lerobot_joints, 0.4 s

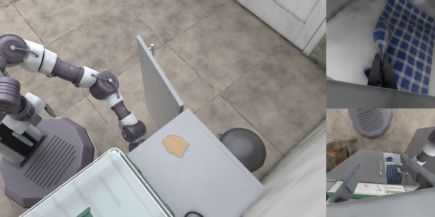R joints 134 2 -86 119 -69 40 -144, 305 52 918, 0 0 -100, 0 100 0, 104. L joints 46 26 -71 57 -15 -28 -100, 703 204 463, 67 -8 -73, -6 -100 6, 6. Torso joints 498. Camera 834 -43 1757, -23 38 -90, 87 50 -1
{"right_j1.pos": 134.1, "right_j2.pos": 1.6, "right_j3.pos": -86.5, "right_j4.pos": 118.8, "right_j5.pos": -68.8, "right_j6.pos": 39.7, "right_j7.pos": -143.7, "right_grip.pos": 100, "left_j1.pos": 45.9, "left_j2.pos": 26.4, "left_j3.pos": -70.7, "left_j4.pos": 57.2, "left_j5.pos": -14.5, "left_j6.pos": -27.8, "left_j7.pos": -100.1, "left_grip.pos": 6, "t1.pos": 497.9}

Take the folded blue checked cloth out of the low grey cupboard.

{"right_j1.pos": 134.1, "right_j2.pos": 1.6, "right_j3.pos": -86.4, "right_j4.pos": 118.9, "right_j5.pos": -68.8, "right_j6.pos": 39.7, "right_j7.pos": -143.6, "right_grip.pos": 100, "left_j1.pos": 42.6, "left_j2.pos": 41.5, "left_j3.pos": -69.7, "left_j4.pos": 85.7, "left_j5.pos": -15.4, "left_j6.pos": -38.0, "left_j7.pos": -97.2, "left_grip.pos": 5, "t1.pos": 498.0}
